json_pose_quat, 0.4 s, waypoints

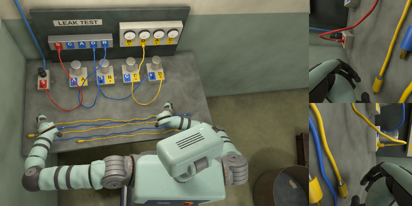R 442 -74 37, 13 -62 -77, 98 21 0, 15, tips 14 20 91, 14 59 91, 5 37 63. L 312 676 37, -10 55 -83, -98 -19 0, 14, tips 14 -20 90, 14 -59 91, 5 -36 62. Base. Camera -115 221 1340, 41 -13 -90, 0 -99 14
{"right": {"position": [0.442, -0.074, 0.037], "rotation": [0.262, 0.592, 0.733, -0.211], "gripper": 0.015, "thumb": [0.014, 0.020, 0.091], "index": [0.014, 0.059, 0.091], "middle": [0.005, 0.037, 0.063]}, "left": {"position": [0.312, 0.676, 0.037], "rotation": [0.186, -0.737, 0.610, 0.225], "gripper": 0.014, "thumb": [0.014, -0.020, 0.090], "index": [0.014, -0.059, 0.091], "middle": [0.005, -0.036, 0.062]}, "base": [0.000, 0.000, 0.000]}

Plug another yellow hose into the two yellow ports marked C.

{"right": {"position": [0.441, -0.075, 0.006], "rotation": [0.265, 0.575, 0.745, -0.208], "thumb": [0.014, 0.020, 0.090], "index": [0.015, 0.059, 0.092]}, "left": {"position": [0.312, 0.672, 0.006], "rotation": [0.186, -0.739, 0.607, 0.225], "gripper": 0.015, "index": [0.014, -0.059, 0.092]}}
